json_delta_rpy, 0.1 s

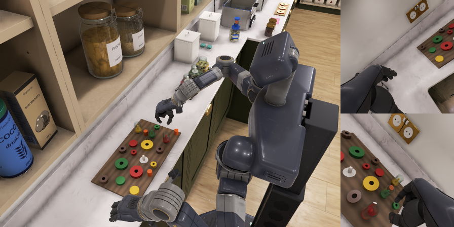R 478 -72 118, 0 0 -100, 97 24 0, 12, tips 15 28 124, 15 66 125, 7 43 74, -10 40 66, -21 39 59. L 299 458 259, 0 0 -100, -100 0 0, 96, tips 15 12 123, 21 -106 124, 4 -106 125, -13 -107 122, -28 -104 102. Base. Camera 37 760 1047, 32 -66 -68, -90 -44 0

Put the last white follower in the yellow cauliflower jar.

{"right": {"position": {"x": 2.8, "y": 24.3, "z": -2.5}, "rotation": {"roll": 0.2, "pitch": -0.1, "yaw": 1.6}}}
